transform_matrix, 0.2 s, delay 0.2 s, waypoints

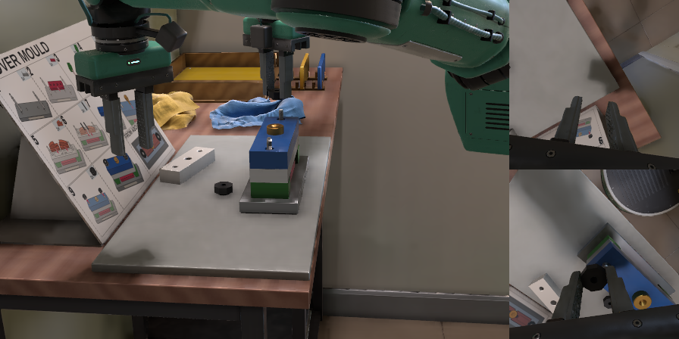R 443 88 1006, -1 1 -100, -94 33 1, 29. L 480 468 1024, 0 0 -100, 44 90 0, 30. Base. Camera -40 1187 1298, 41 -85 -34, -91 -42 -3
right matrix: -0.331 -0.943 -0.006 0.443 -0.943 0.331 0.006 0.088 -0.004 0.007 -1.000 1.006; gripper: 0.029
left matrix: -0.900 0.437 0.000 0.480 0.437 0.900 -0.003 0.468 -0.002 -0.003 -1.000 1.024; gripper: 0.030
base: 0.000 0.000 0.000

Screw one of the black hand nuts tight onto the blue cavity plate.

right matrix: -0.224 -0.974 -0.012 0.431 -0.975 0.224 0.005 0.102 -0.003 0.013 -1.000 0.997; gripper: 0.000
left matrix: -0.900 0.437 0.000 0.480 0.437 0.900 -0.004 0.468 -0.002 -0.003 -1.000 1.024
base: 0.000 0.000 0.001
